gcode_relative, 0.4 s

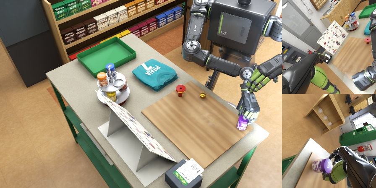R 410 249 902, 30 -15 -94, 46 89 1, 29, tips 15 17 124, 15 78 125, 6 44 74, -10 40 66, -21 39 59. L 466 272 1202, -1 0 -100, -77 64 1, 96, tips 15 12 123, 21 -106 124, 4 -106 125, -13 -107 122, -28 -104 102. Base. Camera 1328 368 1955, -53 -44 -73, -60 80 -6

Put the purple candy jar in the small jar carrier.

T1 G91 G1 X1.1 Y-3.9 Z20.0 A-0.1 B0.0 C-0.3 S12.0
T1 M100 (thumb) 0.5 13.7 -2.4
T1 M100 (index) 1.6 -13.3 -2.4
T1 M100 (middle) 0.0 0.1 -4.5
T1 M100 (ring) 0.1 -0.1 -3.8
T1 M100 (little) 0.7 1.0 -4.0
T2 G91 G1 X0.0 Y0.3 Z0.0
